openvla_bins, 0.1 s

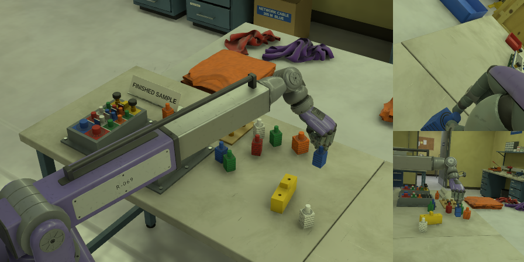R 361 43 1632, 3 82 57, 89 24 -38, 0, tips 16 38 121, 16 63 122, 7 33 77, -8 29 70, -16 30 59. Base. Camera 1115, -3 -82 -58

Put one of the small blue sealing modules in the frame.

112 121 128 128 127 128 0 128 128 128 128 128 128 128 128 127 128 128 127 128 129 128 128 128 128
